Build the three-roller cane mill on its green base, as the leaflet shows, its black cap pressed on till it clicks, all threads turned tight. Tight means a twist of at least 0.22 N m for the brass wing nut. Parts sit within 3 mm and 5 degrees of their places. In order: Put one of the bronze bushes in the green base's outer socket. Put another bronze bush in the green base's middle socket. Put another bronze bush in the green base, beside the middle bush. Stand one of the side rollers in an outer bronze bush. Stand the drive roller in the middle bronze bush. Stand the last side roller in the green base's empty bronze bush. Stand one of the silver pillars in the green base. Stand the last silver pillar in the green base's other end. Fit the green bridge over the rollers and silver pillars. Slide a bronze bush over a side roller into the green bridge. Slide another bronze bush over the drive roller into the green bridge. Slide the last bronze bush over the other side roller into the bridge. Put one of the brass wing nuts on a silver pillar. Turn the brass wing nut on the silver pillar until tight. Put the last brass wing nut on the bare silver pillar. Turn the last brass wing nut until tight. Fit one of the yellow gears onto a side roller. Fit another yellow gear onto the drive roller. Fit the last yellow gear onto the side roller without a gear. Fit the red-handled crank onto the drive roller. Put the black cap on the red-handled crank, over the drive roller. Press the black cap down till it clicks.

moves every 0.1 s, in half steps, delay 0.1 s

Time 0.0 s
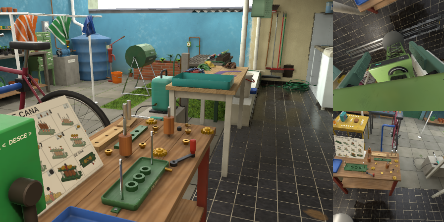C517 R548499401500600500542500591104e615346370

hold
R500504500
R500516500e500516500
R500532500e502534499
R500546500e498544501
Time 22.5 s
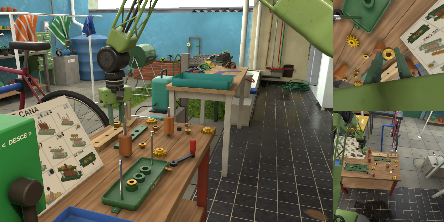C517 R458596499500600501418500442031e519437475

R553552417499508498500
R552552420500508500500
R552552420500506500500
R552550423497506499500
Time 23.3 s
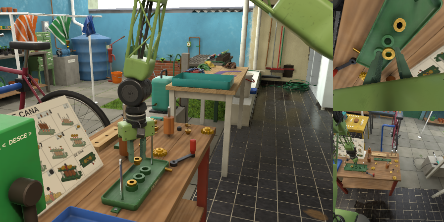C517 R477617469500600500413500450031e510443461

R502516496
hold
hold
hold
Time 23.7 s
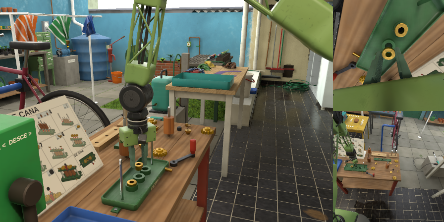C517 R478619469500600500413500450031e509444461

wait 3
R500514500
R500528500
R499532498
R499524498
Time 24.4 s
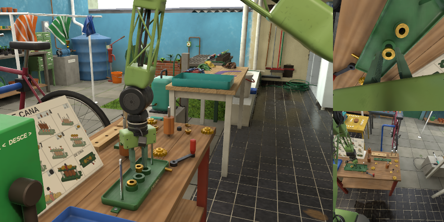C517 R478623469500600500413500450031e506448461

R502520499
R500522500
R500514500
hold
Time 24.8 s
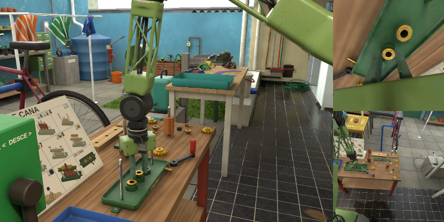C517 R478627468500600500413500450031e504452462

hold
hold
R500500500500500500510
R500500500500500500508
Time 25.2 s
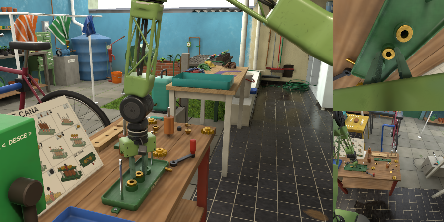C517 R478627468500600500413500450031e504452462

hold
hold
R500496500
R500484500
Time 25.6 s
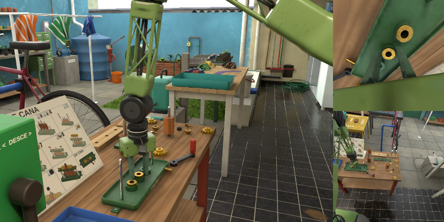C517 R478627468500600500413500450039e504451462

R501466502
R501436504
R501414509
R500400519
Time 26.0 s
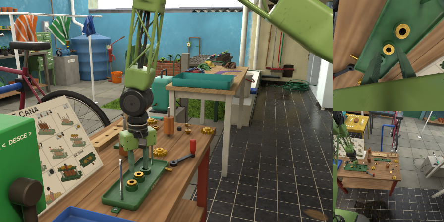C517 R478617469500600500413500450039e511441461

R502404532500500500509
R504418546500504500500
R504436553499510498500
R503456558499520498500
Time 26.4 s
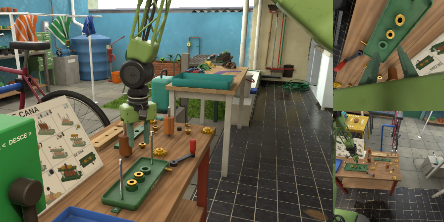C517 R478598477500600500412500452048e523428464

R505472562500530500500
R506484568500536500500
R505492576500536500500
R506502585500536500500
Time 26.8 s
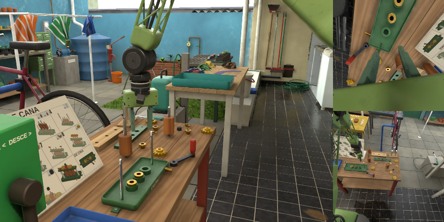C517 R479592491500600500404500473048e528426473

R507510591502536499500
R506518597502536499500
R507524598500534500500
R508524603500536500500
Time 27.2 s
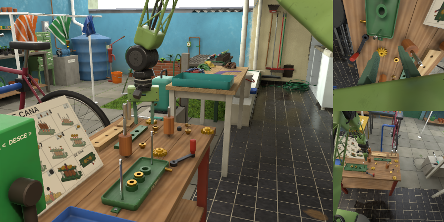C517 R481595511500600500400500500048e530431487

R508524603501536502500
R507526601501536502500
R507526601500536500500
R508526603502534499500
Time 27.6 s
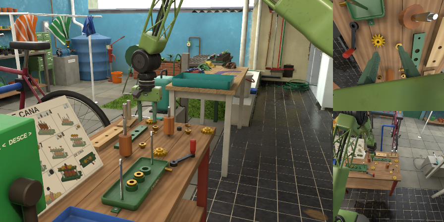C517 R482600533500600499404500527048e532439503

R508524603502534499500
R507524601500536500500
R508524603501536502500
R508526603503536501500
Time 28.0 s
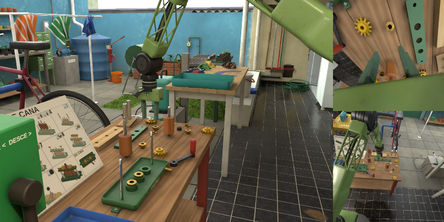C517 R484606555500600499414501551048e534448517

R508524603502536499500
R507526601500536500500
R507526601501536502500
R507526598501534502500
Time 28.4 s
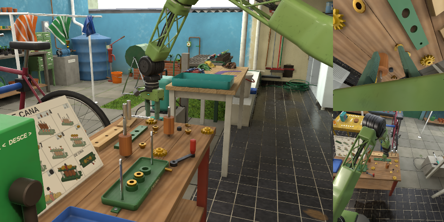C517 R485611578500600499431501573048e537459530

R506530592500532500500
R506542570500526500500
R504552546503516501500
R501546523503508501500
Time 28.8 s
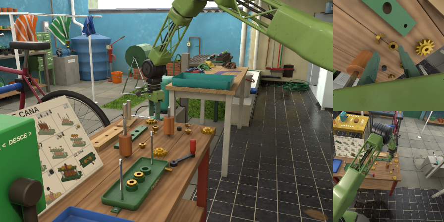C517 R486619595500600499448501586048e539471540

R500532507
R500516500
R500506500
hold
